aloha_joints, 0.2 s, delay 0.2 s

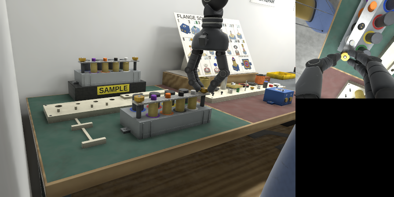R joints 125 35 -114 136 -68 17 165, 529 -129 122, 0 0 -100, 92 40 0, 18, tips 0 -22 178, 15 17 178, -15 19 178. Torso joints 605. Base. Camera 55 386 268, 81 -51 -28, -52 -85 4
[2.174, 0.614, -1.986, 2.378, -1.194, 0.300, 2.881, 0.12, 0.000, -0.022, 0.178, 0.015, 0.017, 0.178, -0.015, 0.019, 0.178, 0.605, 0.000, 0.000, 0.000]

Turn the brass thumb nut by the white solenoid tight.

[2.189, 0.615, -1.999, 2.376, -1.183, 0.307, 2.290, 0.18, 0.000, -0.026, 0.177, 0.015, 0.023, 0.178, -0.015, 0.023, 0.178, 0.605, 0.000, 0.000, 0.000]
